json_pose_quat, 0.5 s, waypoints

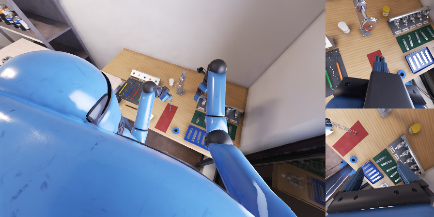R 580 98 280, 6 4 -100, 96 -29 4, 94. L 495 278 210, 56 -23 -80, -38 -92 0, 1. Camera 84 39 876, 40 29 -87, 58 -81 0
{"right": {"position": [0.580, 0.098, 0.280], "rotation": [0.002, 0.802, 0.597, 0.033], "gripper": 0.094}, "left": {"position": [0.495, 0.278, 0.210], "rotation": [0.062, 0.930, -0.185, 0.311], "gripper": 0.001}}

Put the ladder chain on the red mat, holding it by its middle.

{"left": {"position": [0.477, 0.273, 0.185], "rotation": [0.049, 0.939, -0.156, 0.304], "gripper": 0.000}}
